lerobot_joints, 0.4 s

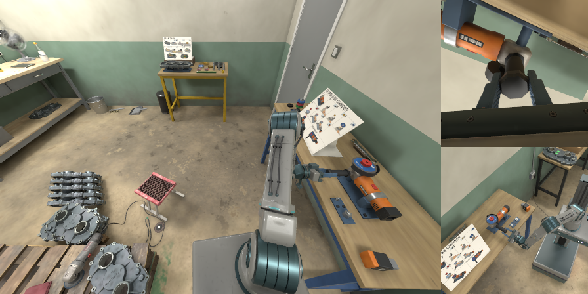R joints 20 59 -19 112 -109 70 149, 378 -484 75, -16 -99 -1, 87 -14 -47, 36. Torso joints 540. Base. Camera 5 138 705, 71 -10 -70, -14 -99 0
{"j1.pos": 20.3, "j2.pos": 59.4, "j3.pos": -19.3, "j4.pos": 112.3, "j5.pos": -108.9, "j6.pos": 70.5, "j7.pos": 148.7, "grip.pos": 33, "t1.pos": 539.7, "forward.pos": 0.0, "left.pos": 0.0, "turn_left.pos": 0.0}

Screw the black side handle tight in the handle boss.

{"j1.pos": 19.9, "j2.pos": 59.8, "j3.pos": -19.7, "j4.pos": 111.6, "j5.pos": -107.4, "j6.pos": 70.8, "j7.pos": 144.7, "grip.pos": 44, "t1.pos": 539.9, "forward.pos": 0.0, "left.pos": 0.0, "turn_left.pos": 0.0}
